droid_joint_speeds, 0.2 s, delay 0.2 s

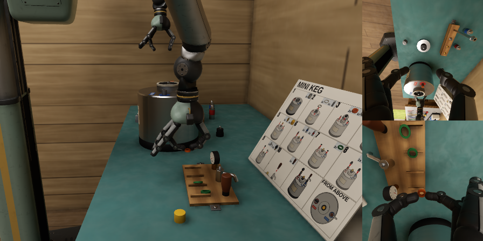R joints 79 54 -121 106 -53 -17 -33, 409 -306 79, 0 0 -100, -99 15 0, 11, tips 0 -16 129, 23 96 135, 0 12 130, -23 91 138. L joints 120 64 -124 107 -72 21 -57, 483 339 346, -3 -23 -97, 99 -15 1, 57, tips 0 38 145, 23 -101 131, 0 -37 146, -23 -100 132. Torso joints 826. Base. Camera 177 -1038 388, 27 92 -28, 96 -28 0

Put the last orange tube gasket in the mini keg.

[0.25, -0.34, 0.13, 0.39, -0.42, 0.02, 0.54, 1.00, 0.000, 0.006, -0.003, 0.000, -0.009, 0.004, 0.000, -0.006, -0.004, 0.000, -0.008, 0.005, 0.01, 0.00, 0.00, 0.00, 0.00, 0.00, 0.00, 0.54, 0.000, 0.000, 0.000, 0.000, 0.000, 0.000, 0.000, 0.000, 0.000, 0.000, 0.000, 0.000, -0.002, 0.000, 0.000, 0.00]
